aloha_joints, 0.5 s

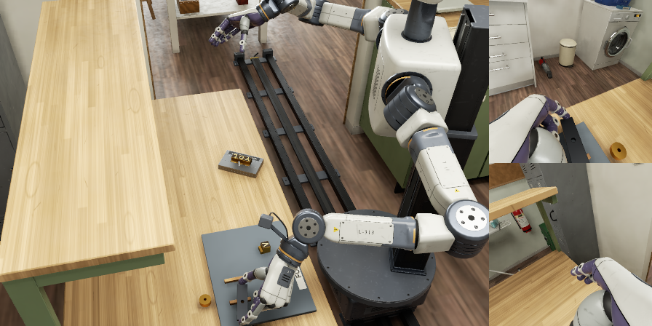R joints 75 41 -53 119 -132 82 -67, 584 -77 265, 33 70 -64, 88 -47 -6, 96, tips 15 -12 123, 21 106 124, 4 106 125, -13 107 122, -28 104 102. L joints 119 112 -122 108 37 -62 126, 420 676 56, 66 0 -75, 15 -98 13, 54, tips 15 0 124, 15 -94 126, 6 -45 63, -10 -42 56, -22 -41 51. Torso joints 584. Base. Camera 326 1281 1004, 11 -74 -66, -99 -15 0
[2.069, 1.956, -2.135, 1.886, 0.648, -1.080, 2.199, 0.56, 0.015, 0.000, 0.124, 0.015, -0.094, 0.126, 0.006, -0.045, 0.063, -0.010, -0.042, 0.056, -0.022, -0.041, 0.051, 1.313, 0.718, -0.926, 2.074, -2.296, 1.423, -1.162, 1.00, 0.015, -0.012, 0.123, 0.021, 0.106, 0.124, 0.004, 0.106, 0.125, -0.013, 0.107, 0.122, -0.028, 0.104, 0.102, 0.584, 0.000, 0.000, 0.000]

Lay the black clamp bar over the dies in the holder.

[2.077, 1.984, -2.114, 2.047, 0.686, -1.069, 2.071, 0.40, 0.016, -0.015, 0.125, 0.016, -0.079, 0.127, 0.006, -0.044, 0.063, -0.010, -0.042, 0.056, -0.021, -0.041, 0.051, 1.311, 0.718, -0.927, 2.075, -2.299, 1.421, -1.161, 1.00, 0.015, -0.012, 0.123, 0.021, 0.106, 0.124, 0.004, 0.106, 0.125, -0.013, 0.107, 0.122, -0.028, 0.104, 0.102, 0.586, 0.000, 0.000, 0.000]
